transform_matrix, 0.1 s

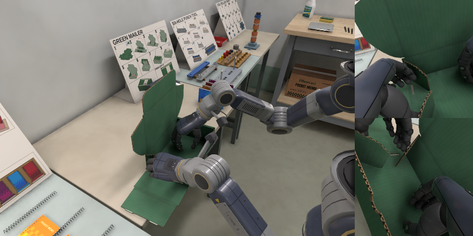R 505 -43 817, 1 0 -100, 77 64 0, 30, tips 15 24 124, 21 68 125, 4 69 125, -13 70 121, -28 72 109. L 496 94 834, 27 -39 -88, -96 -18 -22, 61, tips 13 -9 124, 21 -86 125, 4 -85 125, -12 -86 122, -27 -85 110. Base. Camera 211 514 1402, 42 -69 -59, -86 -52 0
right matrix: -0.639 0.769 0.007 0.505 0.769 0.639 -0.005 -0.043 -0.008 0.002 -1.000 0.817; gripper: 0.030; thumb: 0.015 0.024 0.124; index: 0.021 0.068 0.125; middle: 0.004 0.069 0.125; ring: -0.013 0.070 0.121; little: -0.028 0.072 0.109
left matrix: 0.078 -0.959 0.273 0.496 -0.904 -0.183 -0.386 0.094 0.420 -0.217 -0.881 0.834; gripper: 0.061; thumb: 0.013 -0.009 0.124; index: 0.021 -0.086 0.125; middle: 0.004 -0.085 0.125; ring: -0.012 -0.086 0.122; little: -0.027 -0.085 0.110
base: 0.000 0.000 0.000

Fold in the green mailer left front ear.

right matrix: -0.642 0.767 0.002 0.504 0.767 0.642 -0.008 -0.044 -0.007 -0.004 -1.000 0.806; gripper: 0.026; thumb: 0.016 0.027 0.124
left matrix: 0.077 -0.958 0.275 0.500 -0.903 -0.184 -0.388 0.067 0.422 -0.219 -0.880 0.834; thumb: 0.015 -0.009 0.124; index: 0.021 -0.085 0.125; ring: -0.012 -0.087 0.122; little: -0.028 -0.088 0.110
